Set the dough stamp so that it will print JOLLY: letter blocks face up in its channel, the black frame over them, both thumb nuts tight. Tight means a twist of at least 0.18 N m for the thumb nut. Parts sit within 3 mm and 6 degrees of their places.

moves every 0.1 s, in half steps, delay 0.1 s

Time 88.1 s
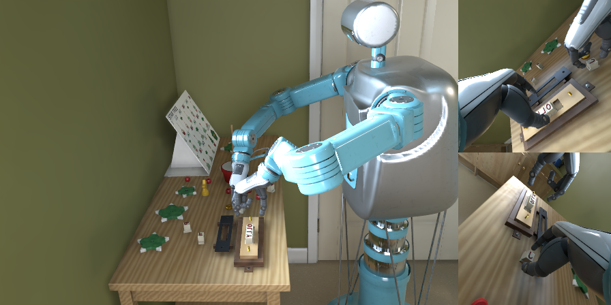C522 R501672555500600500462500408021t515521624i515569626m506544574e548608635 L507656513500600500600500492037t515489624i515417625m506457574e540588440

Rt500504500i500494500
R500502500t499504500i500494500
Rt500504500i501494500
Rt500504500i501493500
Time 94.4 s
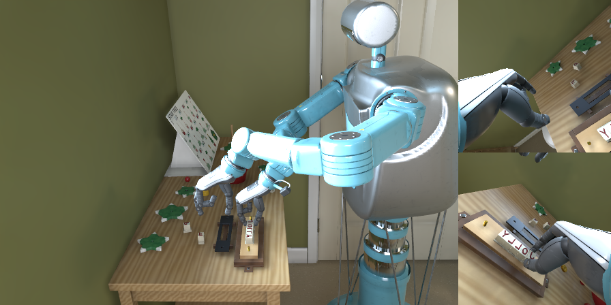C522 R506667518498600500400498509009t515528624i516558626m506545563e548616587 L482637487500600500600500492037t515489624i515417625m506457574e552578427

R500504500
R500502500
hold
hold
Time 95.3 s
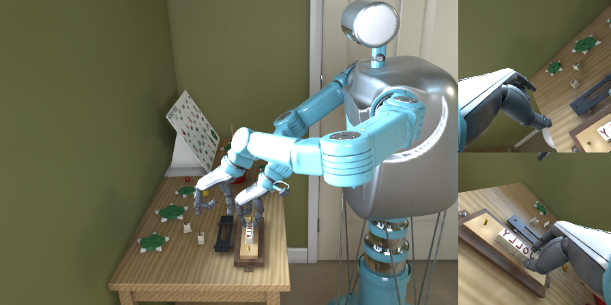C522 R506668518498600500400498509009t515528624i516558626m506545563e548617587 L482637487500600500600500492061t515502625i519404626m505447606e552578427

Li505490498m502449520
Lm502469503
Lm501486499
hold
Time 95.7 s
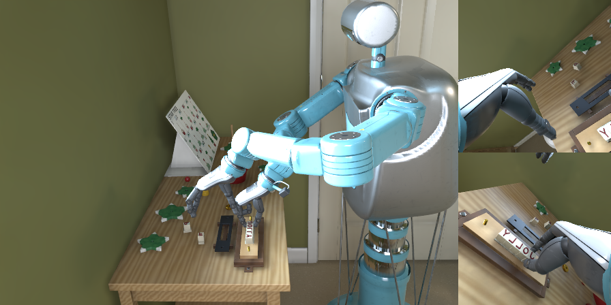C522 R506668518498600500400498509009t515528624i516558626m506545563e548617587 L482637487500600500600500492096t515512623i524396625m507396625e552578427

R500500500t501508498i501492497 Lt500496501i500504500m500506500
Rt500501500i500499500 L500498500t500490501i500510500m500512500
R500498500t500499500i500501500 Lt500486501i500510500m500512500
Rt500499500i500501500 Lt500488500m500505500
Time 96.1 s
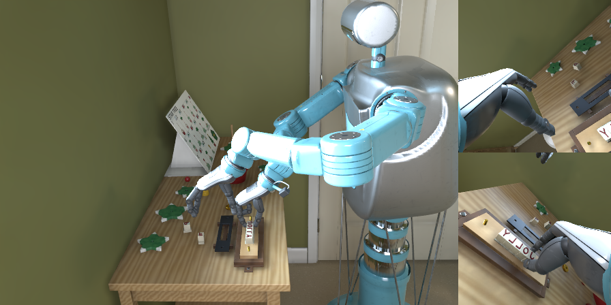C522 R506668518498600500400498509010t515527624i516559626m506545563e548617587 L482637487500600500600500492085t515505624i524405627m507403625e552578427

Rt500498500i500502500 Lt500495500i500501499m500505500
Rt500498500i499502500 Lm500502500
R500498500t500493500i499511499m500500502 Lt500494500i500503500m500504500
R500490500t500488500i499516499m500498507 L500502500501500498500t500499500i500501500m500501500
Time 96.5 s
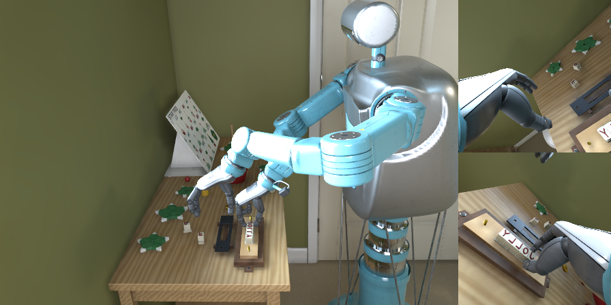C522 R506668518498600500400498509014t515525624i515561626m506545563e548617587 L482637487500600500600500492073t515497624i524408625m506409625e552578427

R499478502499500497500t500484500i500518499m500499504 Lt500494500i500503500m500503500
R500464504i500514500m500499506 L501502503t500502500i500501500m500501500
R503454512t500494500m500500506 L501506512
R510454529501500498500t501500500i500503500e479470534 L502514523
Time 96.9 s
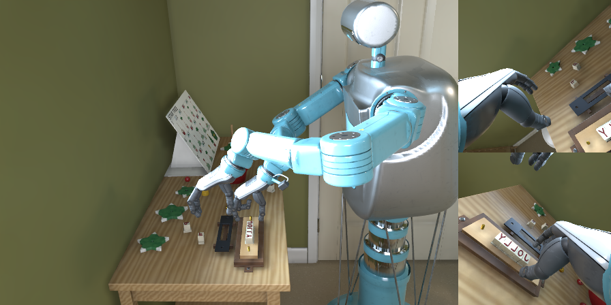C522 R506661519499600500400499508039t515509624i515582625m506544571e546615589 L483638488501600500600500492068t515495624i524411625m506411625e551578428

R515460552t500502500m500500503e474466558 L505526540
R520472574t500502500e482482578 L508538562
R525484590m500500501e493498592 L510546576
R530488599e503502599 L512550586
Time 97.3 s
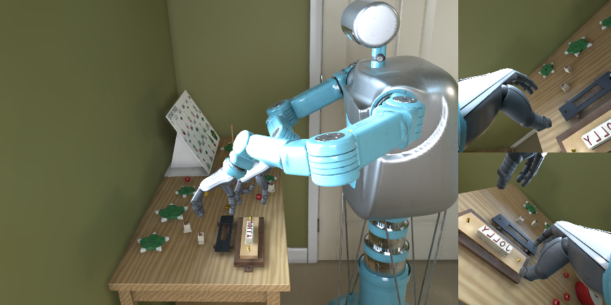C522 R510654533499600500400499508038t515511624i515583625m506544574e542610605 L484645500501600500600499492070t515496624i524411625m506411625e544581435

R531492597e509502596 L513550584
R527494586 L510546576
R521496570 L507538559
R514496549 L505524540e482512533
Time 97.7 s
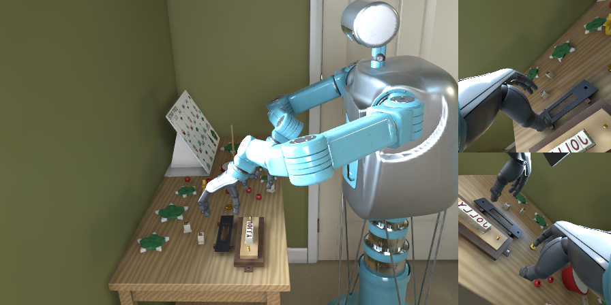C522 R516653550499600500400499508038t515511624i515583625m506544574e544611620 L486654515501600500600499492070t515496624i524411625m506411625e537585445

R508498529 L504514524e488502521
R504500511
hold
hold
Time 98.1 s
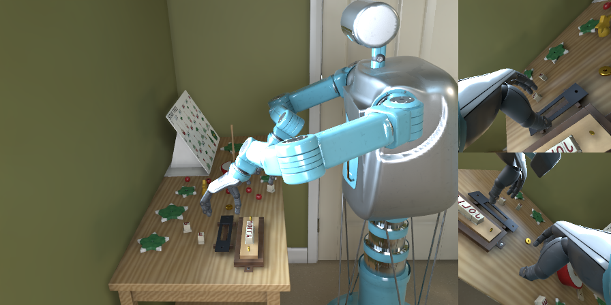C522 R517652556500600500400500508038t515511624i515583625m506544574e546611627 L487657519501600500600500492070t515496624i524411625m506411625e534587450

hold
hold
L500510500t500498500i500502500m500502500
L498522499t500495500i500505500m500505500
L498536499i500505500m500505500
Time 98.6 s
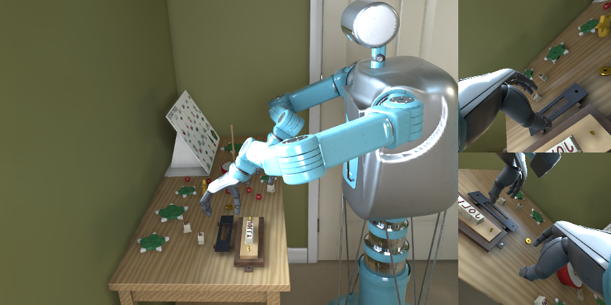C522 R517652556500600500400500509038t515511624i515583625m506544574e546611627 L487658519501600500600499492068t515495624i524412625m506412625e534588450

L497546501t500495500i500505500m500505500
L497554501t500496500i500505500m500505500
L497552501t500496500i500505500m500505500
L499544502t500496500i500505500m500505500
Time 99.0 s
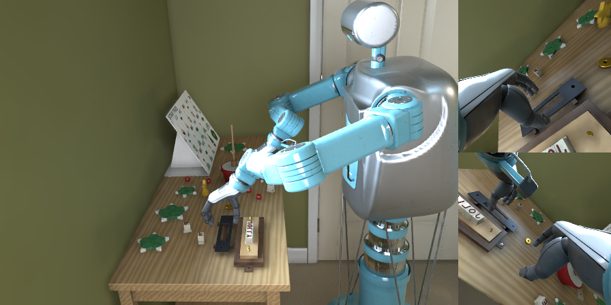C522 R517652556500600500400500509038t515511624i515583625m506544574e546611627 L486667519501600500600499492057t515490624i524418625m506418625e534593452

L500532500t500496500i500505500m500505500
L500520500t500496500i500505500m500505500e500506504
L500512500t500496500i500505500m500505500e498500504
L500506500t500496500i500505500m500505500
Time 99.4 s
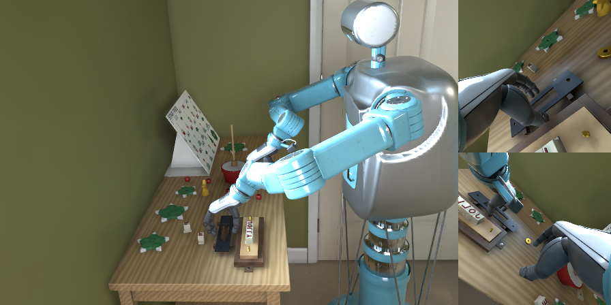C522 R517652556500600500400500509038t515511624i515583625m506544574e546611627 L486675519501600500600499492046t515485624i524424625m506424625e534597453

Lt500496500i500505500m500505500
Lt500501500i500505500m500505500
Lt500497500i500501500m500501500
Lt501490499i500503499m500503499
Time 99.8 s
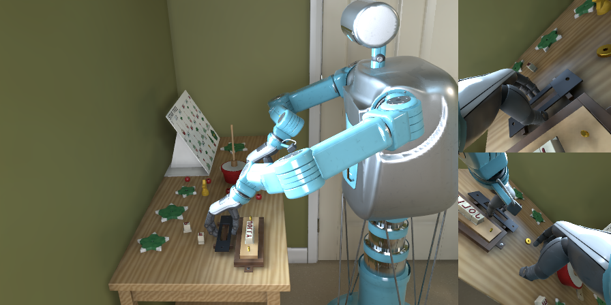C522 R517652556500600500400500509038t515511624i515583625m506544574e546611627 L486675519500600500600500492039t515484625i524430626m506429626e534597454

Lt501483497i499504499m500504498
Li499506499m500506498
Lt501484497i499508498m500508497
Li499509498
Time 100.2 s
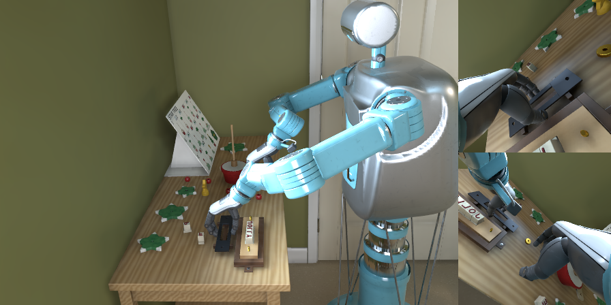C522 R517652556500600500400500509038t515511624i515583625m506544574e546611627 L486675519501600500600500492037t515481624i524429626m507429625e534597454

L498492499
L500482500
L500468500
L500456500
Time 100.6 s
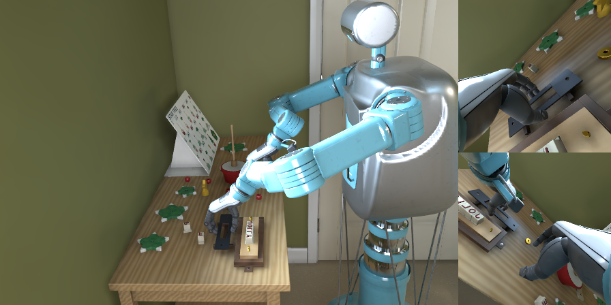C522 R517652556500600500400500509038t515511624i515583625m506544574e546611627 L486672519500600500600500492037t515481624i523429625m507429625e534595453

R501500503 L500446500
R499500506 L505440498499500502500e502464487
R496498518 L518446491
R491498533 L533458483
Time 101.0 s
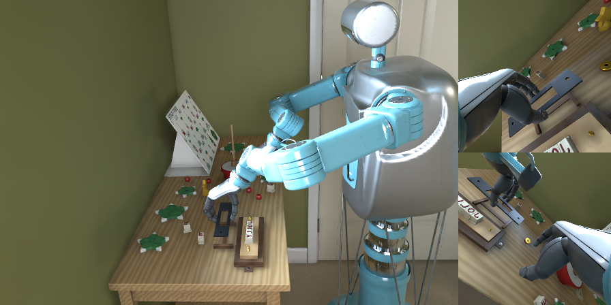C522 R517652558500600500400500509038t515511624i515583625m506544574e547610629 L488660518499600500600501492037t515481624i523429625m507429625e534589449

R485498548 L548472474501500503500
R481498562 L561486470501500507500
R483496563e522482560 L564498469499500511500
R484496557 L556506472500500513500
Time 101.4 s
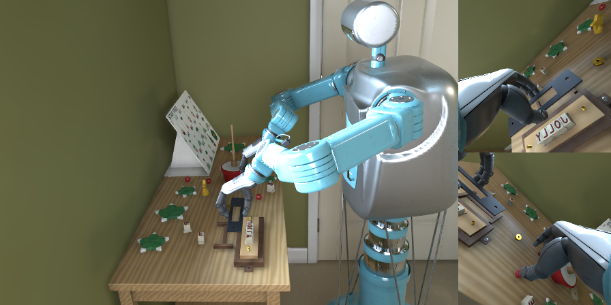C522 R514652568500600500400500509038t515511624i515583625m506544574e550609637 L498656513495600501600505492037t515481624i523429625m507429625e539588442

R487498540 L541514480502500514500e521514475
R492500525 L528524487503500512500
R496500513 L514528494501500507500
L505526498
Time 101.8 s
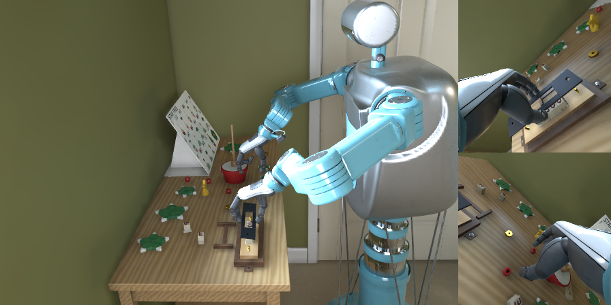C522 R511651576500600500400500509038t515511624i515583625m506544574e553607645 L506660509485599502599515492037t515481624i523429625m507429625e544591436

L500520500
L500516500
hold
hold
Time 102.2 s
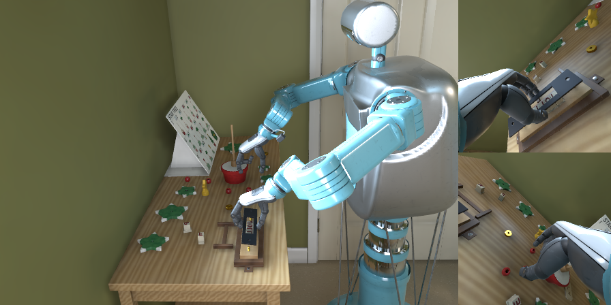C522 R511651576500600500400500509038t515511624i515583625m506544574e554606646 L506664509485599502599515492037t515481624i523429625m507429625e544594437

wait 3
L500502500501500503500
L502506501502500505500
L503508499
L501508498
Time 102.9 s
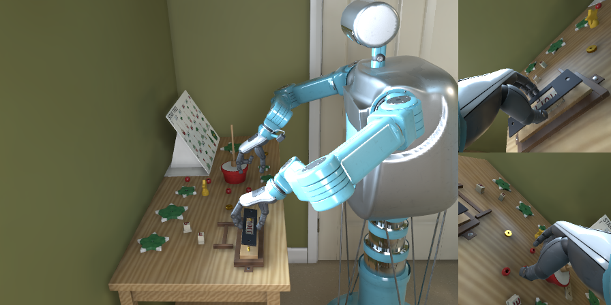C522 R511651576500600500400500509038t515511624i515583625m506544574e554606646 L506665509483599502598517492037t515481624i523429625m507429625e544596437

L500506500
L500506500
L499504502
L497502501
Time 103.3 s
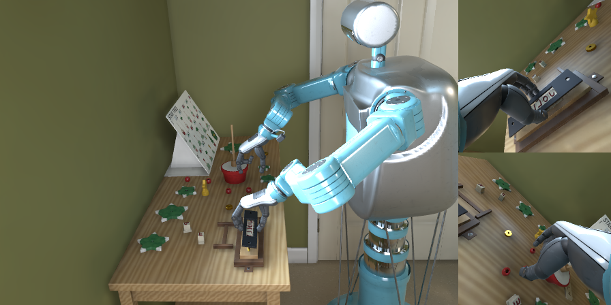C522 R511651576500600500400500509038t515511624i515583625m506544574e554606646 L506666509483598502598517492037t515481624i523429625m507429625e544596437

L496502500500500496500
L496502500499500488500
L495500502500500482500
L495502502499500479500e488476505
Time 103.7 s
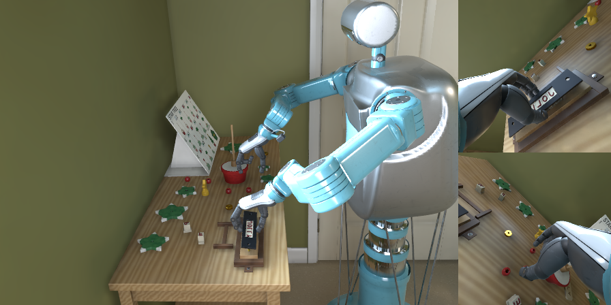C522 R511651576500600500400500509038t515511624i515583625m506544574e554606646 L505667509489599502599512492037t515481624i523429625m507429625e543595437

L496504500499500484500
L498504499
L500504500
L502504501
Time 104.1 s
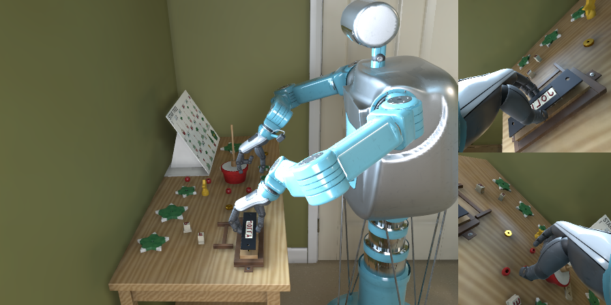C522 R511651576500600500400500509038t515511624i515583625m506544574e554606646 L505667509498600502600502492037t515481624i523429625m507429625e542593438

L502504501
L503504499
hold
L500504500
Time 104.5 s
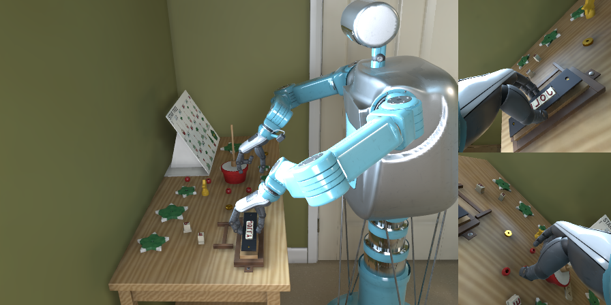C522 R511651576500600500400500509038t515511624i515583625m506544574e554606646 L505668509498600502600502492037t515481624i523429625m507429625e542594438

L500506500
L500506500
L500504500
hold
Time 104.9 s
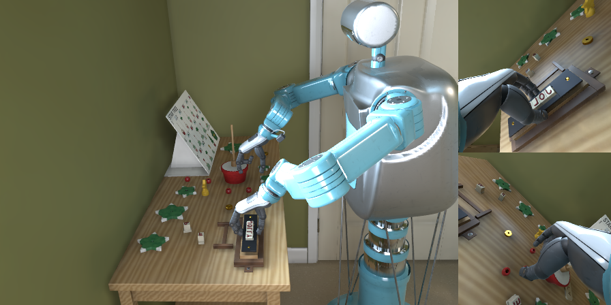C522 R511651576500600500400500509038t515511624i515583625m506544574e554606646 L505669509498600502600503492037t515481624i523429625m507429625e542594439

hold
hold
R500498500 Lt500492499i500504499m499504499
Lt501500500i500501500m500501500
L500498500t500501500i500499500m500499500
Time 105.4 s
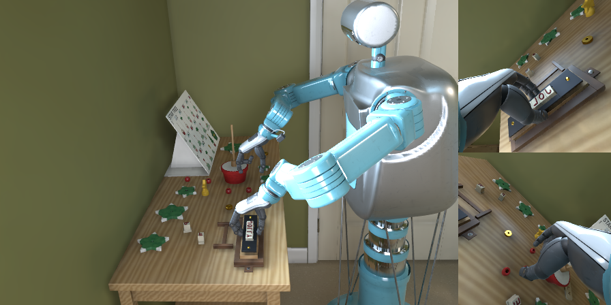C522 R511651576500600500400500509038t515511624i515583625m506544574e554606646 L505670509498600502600503492038t515482625i524429625m506429625e542594439

Lt500501500i500498500m500498500
Lt500501500i500497500m500497500
Lt500502500i500497500m500497500
L498494499499500497500t500506500i500492500m500492500
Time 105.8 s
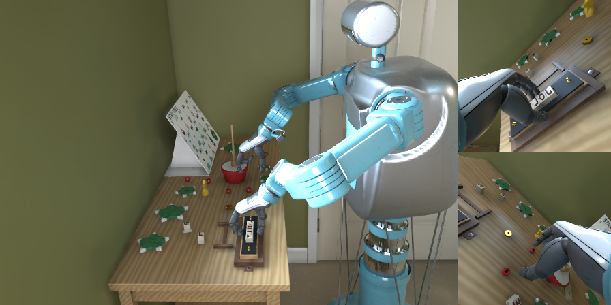C522 R511651576500600500400500509038t515511624i515583625m506544574e554606646 L505669509498600502600503492043t515484625i524426625m507426625e542594439

L498486499t500504500
R502502501 L499472502
R501502503 L501460503498500499500
R501498507 L497454512497502496500
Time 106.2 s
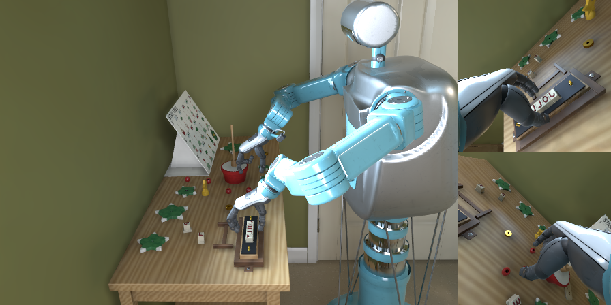C522 R512651576500600500400500509038t515511624i515583625m506544574e554606646 L505665509499600501600501492053t515488625i524419625m507419625e542592438

R501496512 L492456525499504497500
R502494519 L485466544499508497500e473478533
R505490527 L478478563498510499500e462482551
R508488537 L473490578498514499500e460492565
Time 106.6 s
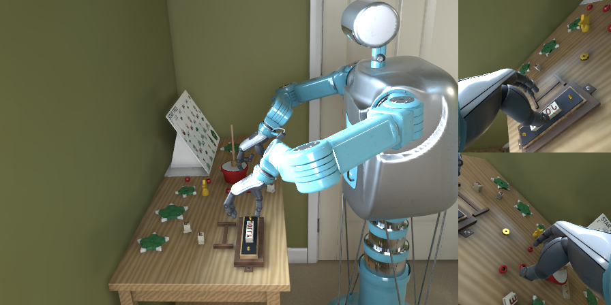C522 R512650579500600500400500509038t515511624i515583625m506544574e555606648 L503657516501600500599499488053t515488625i524419625m507419625e539588442

R514488545498502499500 L468496589500518500500e461500570
R518490546 L464498592502522501500e466500570
R516490545 L464498592502522501500
R510486543 L469500592500518500500
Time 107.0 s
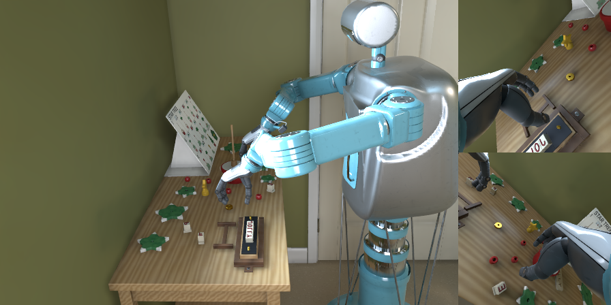C522 R515648589500600499400500509038t515511624i515583625m506544574e561603656 L496656535501600500596499474053t515488625i524419625m507419625e531587457

R505486540 L474504590500512500500
R499486535 L479504583502508501500e486506575
R496486527 L487504572e490504566
R494488517500498500500 L493504550
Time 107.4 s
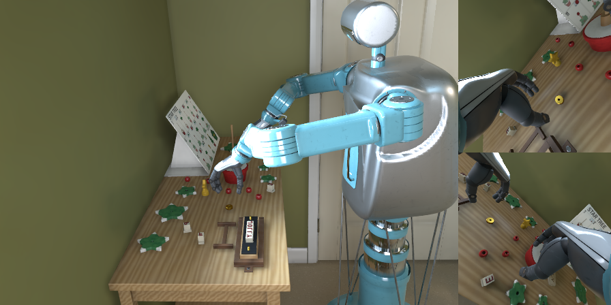C522 R516644598500600499400500509038t515511624i515583625m506544574e568599664 L491656556501600500594499466053t515488625i524419625m507419625e526588477

R495492511 L496504531
R497496505 L497502516
hold
hold
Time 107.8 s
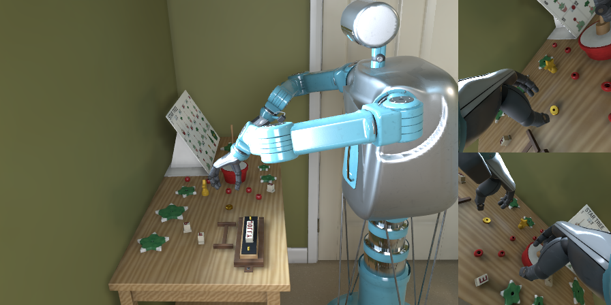C522 R515643599500600499400500508038t515511624i515583625m506544574e569598665 L490657560501600500594499466053t515488625i524419625m507419625e525589482

hold
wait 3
L499500497
hold
hold
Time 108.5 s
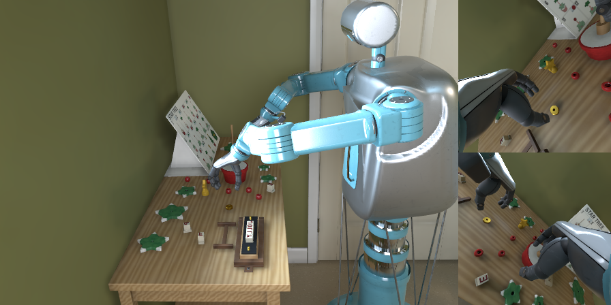C522 R515643599500600499400500509038t515511624i515583625m506544574e569599665 L490657560501600500594499466053t515488625i524419625m507419625e525589481

hold
L500510500t500493500i500505500m500505500
L500522500
L500538500499500502500t500494500i500505500m500505500
L500550500t500495500i500505500m500505500
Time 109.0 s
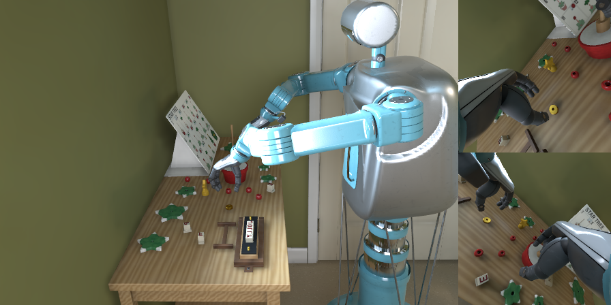C522 R515643599500600499400500509038t515511624i515583625m506544574e569599665 L490660560501600500594499466044t515482625i524423625m507423625e526592482

L502556501t500496500i500505500m500505500
L500556500t500496500i500505500m500505500e506528510
L500546500t500496500i500505500m500505500e505522507
L500532500t500495500i500505500m500505500e505518504
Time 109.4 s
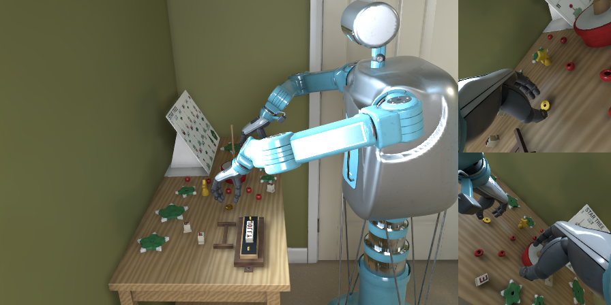C522 R515643599500600499400500509038t515511624i515583625m506544574e569598665 L490671560500600499594500466034t515478625i524429625m506428625e527597484

L500522500t500495500i500505500m500505500e504512502
L500514500t500495500i500505500m500505500e502506501
Lt500495500i500505500m500505500
Lt500499500i500505500m500505500
